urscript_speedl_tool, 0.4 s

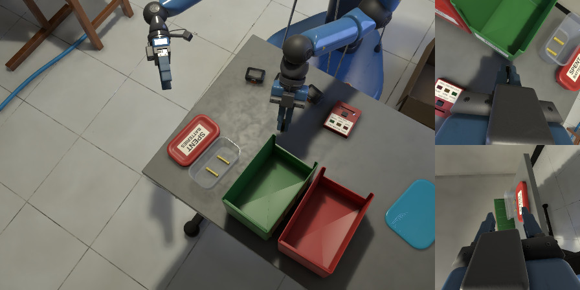R -260 1136 695, 16 21 -96, -21 96 18, 59. L 79 1146 540, -16 80 -57, -97 -2 25, 9. Camera 1249, -9 92 39, 100 9 0

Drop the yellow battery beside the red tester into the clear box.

speedl(in_tool([0.000, 0.000, 0.000, 0.00, 0.00, 0.00]), a=5) # right
rq_move(94) # right
speedl(in_tool([0.083, 0.203, 0.051, -0.34, 0.09, 0.49]), a=5) # left
rq_move(236) # left
